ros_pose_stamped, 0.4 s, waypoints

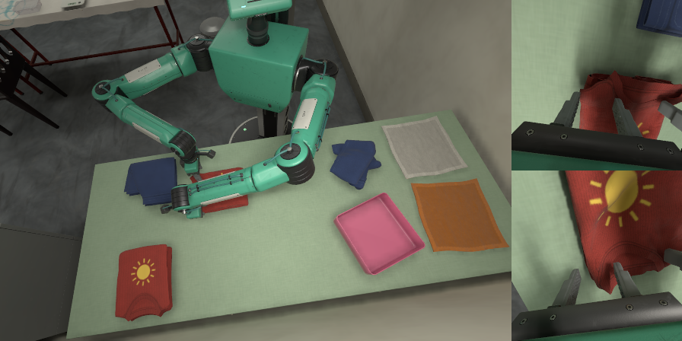R 500 -129 52, 12 6 -99, 87 47 13, 53. L 630 -55 51, -13 -6 -99, -87 -46 14, 53. Base. Camera 759 293 947, -36 -20 -91, -35 93 -6
right_pose: {position: {x: 0.5004, y: -0.1288, z: 0.0517}, orientation: {x: 0.510, y: 0.858, z: 0.056, w: 0.037}}
right_gripper: {position: 0.0527}
left_pose: {position: {x: 0.6296, y: -0.0554, z: 0.0513}, orientation: {x: 0.855, y: -0.514, z: -0.038, w: 0.061}}
left_gripper: {position: 0.0526}
base: {forward: 0.0000, left: 0.0000, turn_left: 0.000}

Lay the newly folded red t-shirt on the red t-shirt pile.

right_pose: {position: {x: 0.5004, y: -0.1287, z: 0.0280}, orientation: {x: 0.510, y: 0.857, z: 0.056, w: 0.037}}
left_pose: {position: {x: 0.6304, y: -0.0557, z: 0.0269}, orientation: {x: 0.854, y: -0.515, z: -0.038, w: 0.061}}
base: {forward: 0.0000, left: -0.0002, turn_left: 0.000}
